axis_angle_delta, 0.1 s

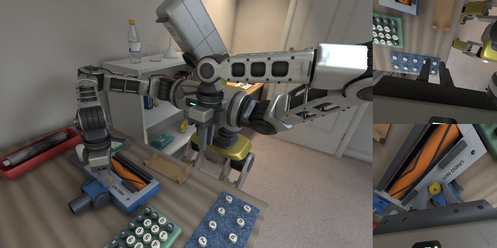R 437 -112 56, -1 0 -100, 55 83 -1, 36. L 247 119 190, 0 0 -100, -100 2 0, 22. Base. Camera 635 340 483, -71 -53 -47, -61 79 3

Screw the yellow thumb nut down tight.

right position: 0.0 0.0 0.0; rotation: 0.02 -0.01 1.00 27.5
left position: 0.0 0.0 0.0
base: 0.0 0.0 0.0
